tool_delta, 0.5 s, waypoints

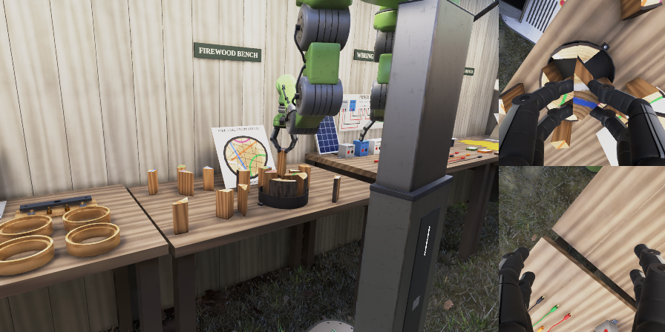R 623 233 1495, 0 100 -1, -97 0 22, 126, tips 18 -74 147, 18 74 147, -18 74 147, -18 -74 147. L 147 248 1275, 0 100 0, -96 -1 29, 13, tips 19 14 146, 18 -15 145, -18 -17 146, -18 17 146. Base. Camera 484, 1 25 97, 100 -2 0

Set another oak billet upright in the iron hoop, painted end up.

R500500500i500500500m500500500r500500500 L501500552499499500487t499488495i500519492m500522491r500478491 B500500500
